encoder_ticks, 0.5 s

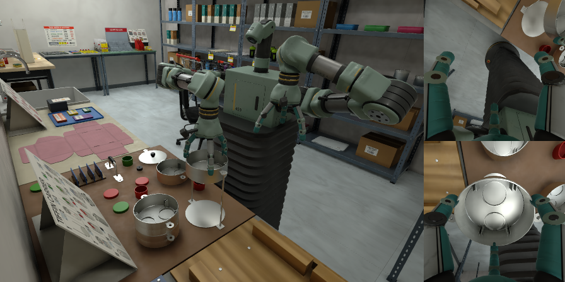R joints 103 -4 -89 79 -115 112 -7, 463 115 1085, 1 1 -100, -60 -80 -1, 134, tips 0 -75 148, 65 37 147, -65 37 148. L joints 118 59 -73 137 -98 133 1, 267 258 1186, 0 0 -100, 81 -58 0, 142, tips 0 82 147, 71 -41 147, -71 -41 147. Torso joints 401. Base. Camera 985 615 1499, -66 -61 -43, -69 72 4
3216,2002,1034,2942,742,3326,1971,134,0,-75,148,65,37,147,-65,37,148,3390,2723,1222,3611,935,3565,2062,142,0,82,147,71,-41,147,-71,-41,147,401,0,0,2048

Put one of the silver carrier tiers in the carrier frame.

3075,2005,982,2974,658,3229,2042,120,0,-60,151,43,25,151,-43,26,151,3392,2723,1222,3609,936,3567,2061,142,0,82,147,71,-41,147,-71,-41,147,400,0,0,2048
